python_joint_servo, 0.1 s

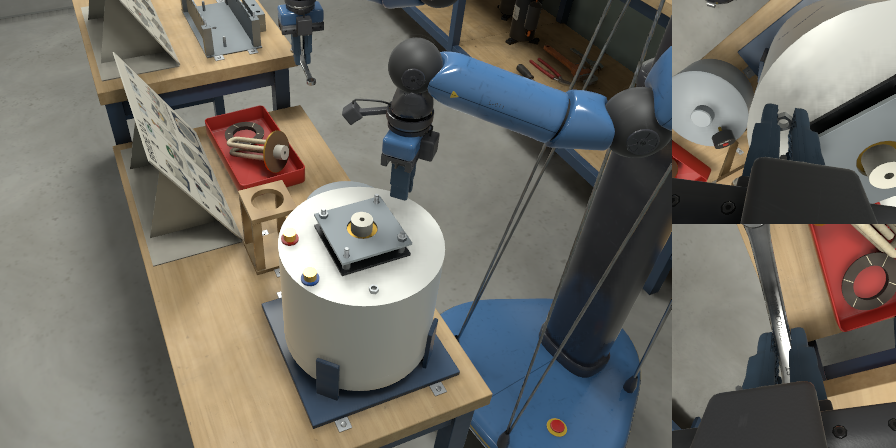R joints 63 25 66 0 -91 -136, 309 -663 930, -1 0 -100, 95 -30 0, 13. L joints -41 20 87 0 -107 166, 439 -97 1006, 0 -1 -100, 82 57 0, 12. Torso joints 836. Base. Camera 955 526 1691, -38 -61 -69, -85 52 1
right.servo_j([1.095, 0.429, 1.158, -0.005, -1.588, -2.365])
right.gripper.move(0.013)
left.servo_j([-0.713, 0.354, 1.512, 0.005, -1.861, 2.891])
left.gripper.move(0.012)
torso.move(0.836)
base.move(0.000, 0.000, 0.000)

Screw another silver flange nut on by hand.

right.gripper.move(0.000)
left.servo_j([-0.690, 0.412, 1.480, 0.005, -1.890, 2.861])
left.gripper.move(0.000)
